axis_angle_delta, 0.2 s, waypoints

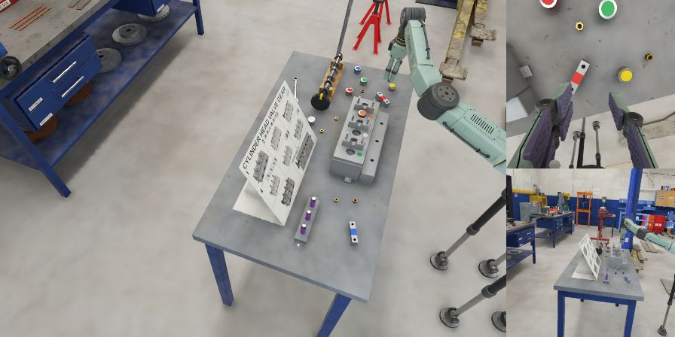R 586 -520 139, 0 1 -100, -53 -85 -1, 46. Base. Camera 976 756 1107, 10 -59 -80, -99 -13 -3

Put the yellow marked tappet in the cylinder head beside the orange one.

position: -2.5 -4.1 -2.9; rotation: -0.03 -0.01 -1.00 17.8
